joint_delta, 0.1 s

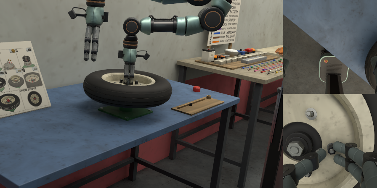R joints 20 -2 66 -2 -86 -96, 521 -218 146, -1 0 -100, -12 99 1, 10, tips 0 -14 145, 12 13 147, -12 13 147. L joints 49 -15 46 -10 -96 101, 638 91 314, 0 0 -100, 0 -100 0, 126, tips 0 75 145, 12 -74 147, -12 -74 147. Torso joints 939. Base. Camera 506 1303 528, -3 -96 -27, -100 1 9

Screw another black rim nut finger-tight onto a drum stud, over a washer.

R503498496496503205500t500500500i500500500m500500500 B500500500
